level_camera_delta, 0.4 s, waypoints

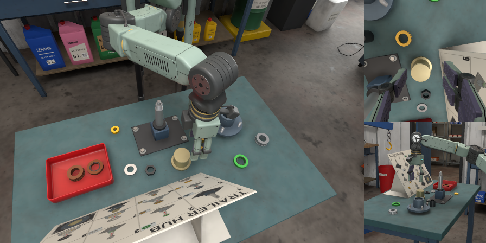R 73 513 297, -1 100 0, 20 0 -98, 60. Base. Camera 642, 6 81 58, 100 -7 0

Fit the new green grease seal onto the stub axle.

R653546514500508499500 B500500500
